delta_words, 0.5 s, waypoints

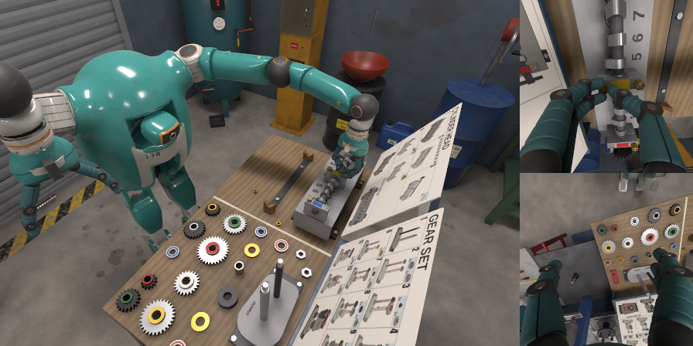R -337 424 348, 0 100 0, 69 0 73, 126, tips 0 -75 146, 12 74 147, -12 74 147. L 279 652 683, -1 100 0, -76 -1 65, 2, tips 0 11 145, 12 -10 147, -12 -6 146. Base. Camera 1629, 1 70 72, 100 -1 0

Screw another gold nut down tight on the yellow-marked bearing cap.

R right 0 L near 1 ccw 12 close 2t500498500i500501500m500501500 B500500500
